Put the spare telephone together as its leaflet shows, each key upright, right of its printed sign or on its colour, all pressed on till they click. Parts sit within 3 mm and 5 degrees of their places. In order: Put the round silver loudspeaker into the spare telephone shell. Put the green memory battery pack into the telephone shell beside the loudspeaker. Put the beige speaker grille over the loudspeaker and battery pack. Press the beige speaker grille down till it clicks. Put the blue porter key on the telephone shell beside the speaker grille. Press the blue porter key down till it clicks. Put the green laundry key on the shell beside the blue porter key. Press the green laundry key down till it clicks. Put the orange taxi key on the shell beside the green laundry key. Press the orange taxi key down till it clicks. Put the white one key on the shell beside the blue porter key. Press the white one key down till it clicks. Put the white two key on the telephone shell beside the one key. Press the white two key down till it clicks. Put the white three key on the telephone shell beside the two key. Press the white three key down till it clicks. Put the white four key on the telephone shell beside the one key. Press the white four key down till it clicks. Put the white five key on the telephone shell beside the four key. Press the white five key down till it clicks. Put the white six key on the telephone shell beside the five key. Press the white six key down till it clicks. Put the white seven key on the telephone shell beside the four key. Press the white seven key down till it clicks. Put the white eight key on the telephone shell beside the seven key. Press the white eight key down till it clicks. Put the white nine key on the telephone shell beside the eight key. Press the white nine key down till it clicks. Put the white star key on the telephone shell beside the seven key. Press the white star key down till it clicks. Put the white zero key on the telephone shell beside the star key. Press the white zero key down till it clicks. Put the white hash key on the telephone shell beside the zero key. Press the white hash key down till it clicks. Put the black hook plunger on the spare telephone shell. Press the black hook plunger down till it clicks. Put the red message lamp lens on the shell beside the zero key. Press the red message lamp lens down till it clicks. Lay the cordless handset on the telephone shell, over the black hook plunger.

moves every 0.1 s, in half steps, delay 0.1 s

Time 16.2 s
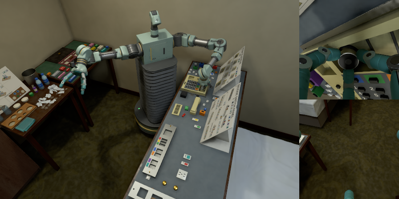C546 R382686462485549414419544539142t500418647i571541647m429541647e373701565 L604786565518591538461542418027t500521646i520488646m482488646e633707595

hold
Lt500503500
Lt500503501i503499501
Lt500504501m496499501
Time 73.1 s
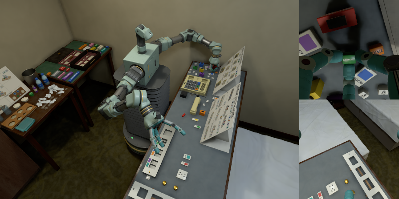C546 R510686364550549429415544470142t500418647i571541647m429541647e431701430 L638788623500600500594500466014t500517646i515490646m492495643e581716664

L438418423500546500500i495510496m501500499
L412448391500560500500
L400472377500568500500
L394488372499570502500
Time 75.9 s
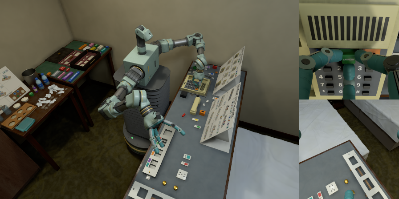C546 R510686364550549429415544470142t500418647i571541647m429541647e431701430 L591783565500600500510500400014t500517646i516491646m492495642e593712634

Lt500501500i501500500m499500500
Lt500502500i502499500m498499500
Lt500503500i503498500m497498500
hold
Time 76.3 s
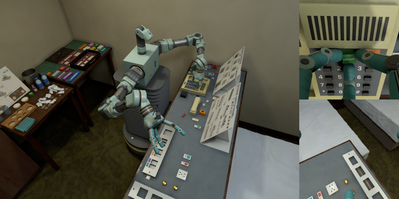C546 R510686364550549429415544470142t500418647i571541647m429541647e431701430 L591783565500600500510500400017t500520647i516490645m490494642e593712634

L499498504
Li504498501
L499496504i504498502
L500484503
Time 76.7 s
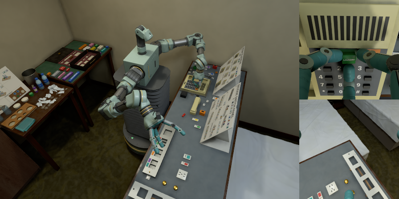C546 R510686364550549429415544470142t500418647i571541647m429541647e431701430 L591783565500600500510500400020t500521646i517490645m489493642e593712635

L500472503i504497502
L499472502i504497501
L499480502i500500501m497498502
Lt500501500i499501500m495497503
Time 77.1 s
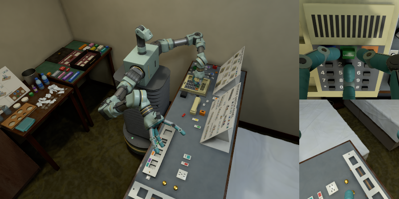C546 R510686364550549429415544470142t500418647i571541647m429541647e431701430 L591780565500600500510500400023t500521646i521488647m488493643e593710635

Lm494497503
Lm495497502
hold
Lt500495500i495503500m502501501
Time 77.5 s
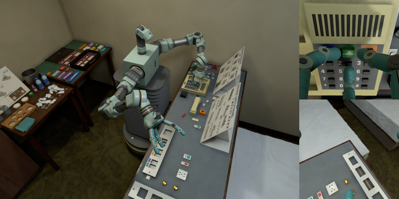C546 R510686364550549429415544470142t500418647i571541647m429541647e431701430 L591779565500600500510500400027t500522646i520489647m482490646e593710635

L502498501
L504498501t500495500i495503500
Lt500495500i495503500m504502500
L504498501t500495500i495503500m504502500
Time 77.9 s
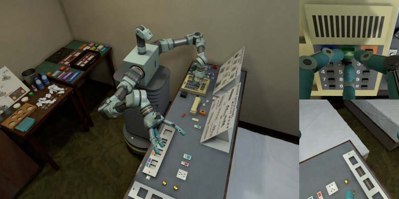C546 R510686364550549429415544470142t500418647i571541647m429541647e431701430 L592779565500600500510500400017t500516646i514492647m485491646e593710635

L504498501t500495500i495503500m504502500
L504500501t500495500i495503499m504503500
L502506501t500495500i495503499m504503500
L500512503t500495500i495503500m504503500
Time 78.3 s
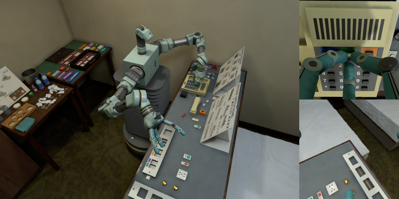C546 R510686364550549429415544470142t500418647i571541647m429541647e431701430 L593780565500600500510500400004t500510647i508495646m490494647e593710634

L499520502t500495500i496502500m505503500
L499520502t500496500i496502500m505502500
L498522503t500499499i498501499m502501499
L499504504500500500500t500495497i493505496m506504496
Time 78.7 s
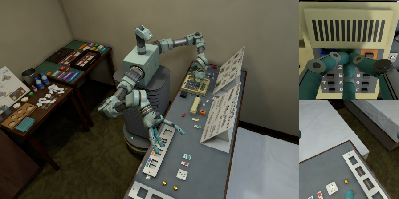C546 R509686364550549429415544470142t500418647i571541647m429541647e431701430 L593780564500600500510500400000t500507647i507495647m492495647e593711634

L499472504t500491496i489507494m510506494
L498454503t500490496i488508494m511506494
L499454502i489507493
Lt500491495
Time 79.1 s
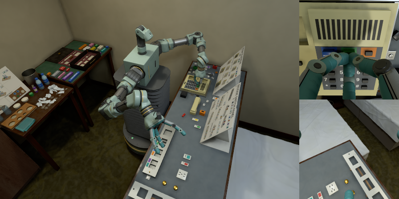C546 R510686364550549429415544470142t500418647i571541647m429541647e431701430 L593776564500600500510500400000t500506647i506496647m493496647e593708635

Li489507493
hold
hold
hold
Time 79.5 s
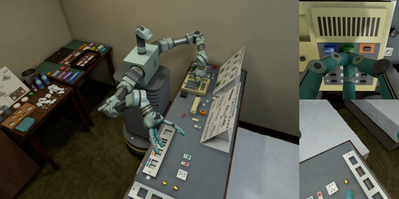C546 R510686364550549429415544470142t500418647i571541647m429541647e431701430 L593775565500600500510500400000t500506647i505496647m493496647e593707635

Lt500496498i495504497m505503498
L504494508500484500500
L516488519500456500500t500496498
L529484532500430500500t500496498m505503497
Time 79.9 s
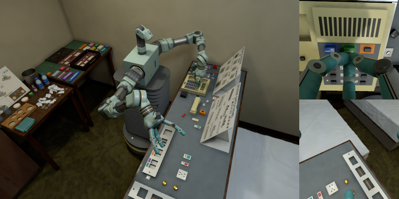C546 R510686364550549429415544470142t500418647i571541647m429541647e431701430 L594774565500600500518500402000t500507647i506496647m493496647e593707636

L537486540500416503500i495503497
L540490543500410503500
L542494544500408503500
L542496544502408501500
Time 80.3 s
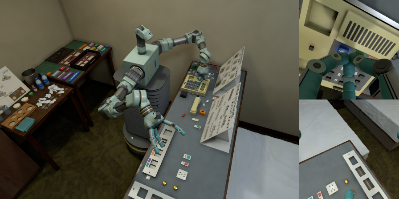C546 R510686364550549429415544470142t500418647i571541647m429541647e431701430 L600773572499600500562501422000t500507647i506496647m493496647e591709642

L543496545502408501500
L543496545502410501500t500496497
L543496545502410501500
L543498545504408501500
